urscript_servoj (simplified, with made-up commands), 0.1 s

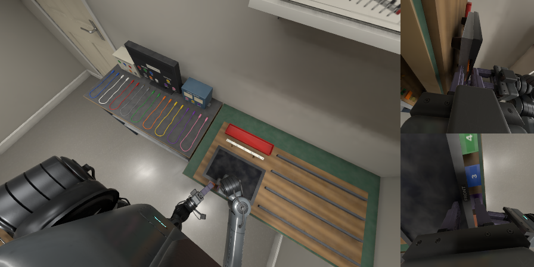R joints -16 1 -23 112 -37 -98 -37, 276 -68 74, 0 0 -100, -99 -10 0, 35. L joints -21 5 -64 67 61 34 111, 240 -17 55, 97 -24 0, 0 0 100, 20. Torso joints 611. Base. Camera 206 32 869, 30 21 -93, 58 -82 0
right: servoj([-0.2831, 0.0257, -0.3996, 1.9559, -0.6476, -1.7169, -0.6384])
right: rq_move(161)
left: servoj([-0.3729, 0.0849, -1.1257, 1.1750, 1.0723, 0.6000, 1.9375])
left: rq_move(201)
set_torso([0.611])
set_base([0.000, 0.000, 0.0000])

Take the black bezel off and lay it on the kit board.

right: servoj([-0.2826, 0.0257, -0.4007, 1.9556, -0.6475, -1.7171, -0.6374])
right: rq_move(255)
left: rq_move(255)
set_base([0.000, 0.000, 0.0001])
